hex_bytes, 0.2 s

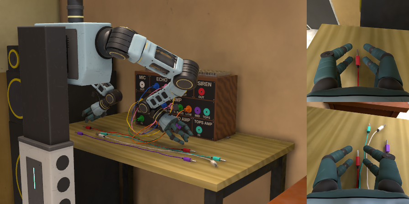R 137 448 1628, 73 57 -37, -46 0 -89, 24, tips 19 -20 131, 19 20 131, -19 20 131, -19 -21 131. L -343 448 2031, -66 57 48, 59 0 81, 24, tips 19 20 132, 19 -20 131, -19 -20 131, -19 20 131. Base. Camera 511, 0 18 98, 100 0 0

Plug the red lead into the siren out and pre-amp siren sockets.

7DD8047F5800800800C948008008008008008008008008008008008007E180081280D8007F9C93800800800800800800800800800800800800800800800
